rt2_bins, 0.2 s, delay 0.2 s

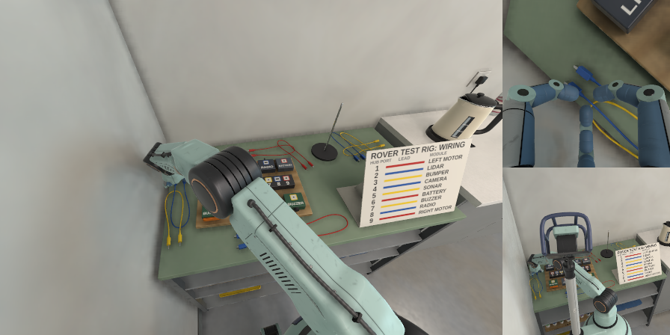R 631 400 913, 44 2 -90, -90 -7 -44, 21, tips 0 -19 133, 16 9 132, -16 9 132. Base. Camera 49 195 1554, 67 -12 -73, -18 -98 0

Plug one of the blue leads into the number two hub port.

0 133 127 116 128 125 112 217 128 128 128 128 128 128 128 128 128 128 128 128
